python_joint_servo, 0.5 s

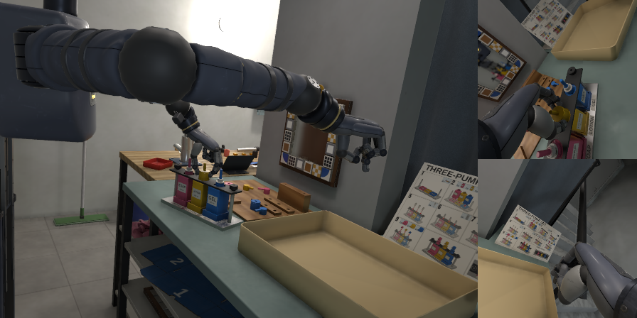R joints 95 62 -98 96 41 -40 61, 688 -331 296, 43 1 -90, 90 0 43, 0, tips 21 44 80, 18 47 124, 6 44 75, -10 40 66, -22 39 60. L joints 101 47 -125 131 36 -58 90, 449 139 137, -1 0 -100, -97 25 1, 25, tips 15 -27 124, 24 -67 125, 6 -67 125, -10 -40 58, -21 -40 53. Torso joints 787. Base. Camera 211 -1005 456, 28 93 -22, 96 -26 12
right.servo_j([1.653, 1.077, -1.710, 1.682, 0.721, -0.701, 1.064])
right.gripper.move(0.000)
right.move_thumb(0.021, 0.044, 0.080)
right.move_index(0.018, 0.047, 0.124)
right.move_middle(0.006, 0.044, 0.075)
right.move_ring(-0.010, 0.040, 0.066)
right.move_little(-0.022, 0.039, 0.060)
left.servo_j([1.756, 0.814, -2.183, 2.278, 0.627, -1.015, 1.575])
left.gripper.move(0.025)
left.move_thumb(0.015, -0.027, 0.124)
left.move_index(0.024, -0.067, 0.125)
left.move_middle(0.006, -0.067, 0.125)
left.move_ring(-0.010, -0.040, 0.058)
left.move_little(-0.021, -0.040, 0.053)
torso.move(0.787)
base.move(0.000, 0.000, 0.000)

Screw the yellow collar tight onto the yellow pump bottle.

right.servo_j([1.653, 1.077, -1.709, 1.683, 0.719, -0.703, 1.065])
right.move_index(0.018, 0.048, 0.125)
right.move_little(-0.023, 0.038, 0.060)
left.servo_j([1.922, 0.860, -2.378, 2.159, 0.910, -0.456, 0.834])
left.gripper.move(0.010)
left.move_thumb(0.016, -0.040, 0.121)
left.move_index(0.023, -0.062, 0.123)
left.move_middle(0.006, -0.061, 0.123)
left.move_ring(-0.011, -0.042, 0.056)
left.move_little(-0.021, -0.041, 0.051)
